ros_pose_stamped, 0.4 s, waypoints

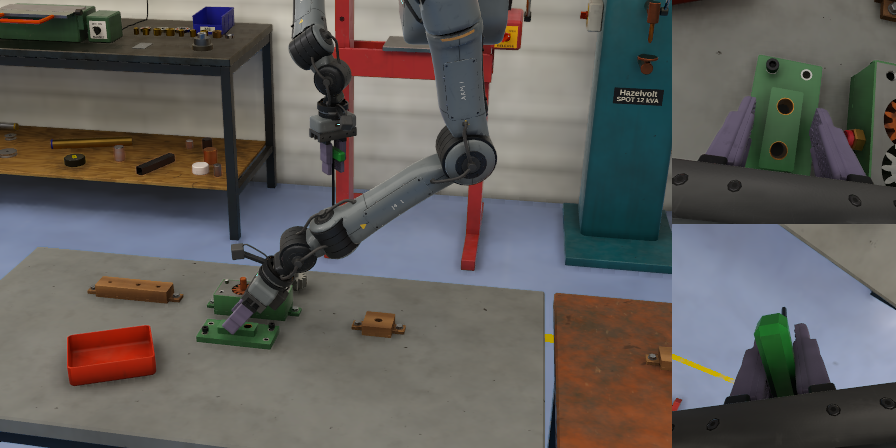R 225 -208 221, 0 0 -100, 85 52 0, 22. L 408 164 43, 62 -11 -78, -17 -99 0, 52. Base. Camera 165 1769 971, 3 -91 -41, -100 -3 0
right_pose: {position: {x: 0.2251, y: -0.2084, z: 0.2212}, orientation: {x: -0.489, y: -0.873, z: -0.001, w: 0.000}}
right_gripper: {position: 0.0216}
left_pose: {position: {x: 0.4085, y: 0.1639, z: 0.0426}, orientation: {x: 0.940, y: -0.081, z: 0.332, w: 0.027}}
left_gripper: {position: 0.0518}
base: {forward: 0.0000, left: 0.0000, turn_left: 0.000}

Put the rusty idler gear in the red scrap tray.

right_pose: {position: {x: 0.2251, y: -0.2084, z: 0.2218}, orientation: {x: -0.489, y: -0.873, z: -0.001, w: 0.000}}
right_gripper: {position: 0.0004}
left_pose: {position: {x: 0.4078, y: 0.1514, z: 0.1107}, orientation: {x: 0.941, y: -0.081, z: 0.329, w: 0.027}}
base: {forward: 0.0000, left: 0.0001, turn_left: 0.000}
